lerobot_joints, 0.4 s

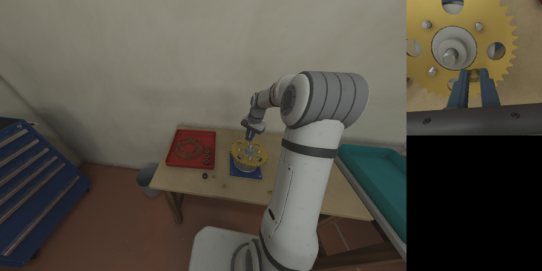R joints -1 24 99 0 57 -142, 587 11 191, 0 0 -100, 59 80 0, 14. Torso joints 465. Base. Head 10 42. Camera 6 164 703, 73 13 -67, 18 -98 0
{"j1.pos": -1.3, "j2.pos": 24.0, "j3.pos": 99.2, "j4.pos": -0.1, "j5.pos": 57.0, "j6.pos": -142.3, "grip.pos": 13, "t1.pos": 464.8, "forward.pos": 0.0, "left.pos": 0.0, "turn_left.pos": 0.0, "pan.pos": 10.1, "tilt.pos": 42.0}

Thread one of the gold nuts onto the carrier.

{"j1.pos": -0.8, "j2.pos": 26.0, "j3.pos": 99.4, "j4.pos": -0.2, "j5.pos": 54.6, "j6.pos": -151.2, "grip.pos": 0, "t1.pos": 464.9, "forward.pos": 0.0, "left.pos": 0.0, "turn_left.pos": 0.0, "pan.pos": 10.0, "tilt.pos": 42.0}
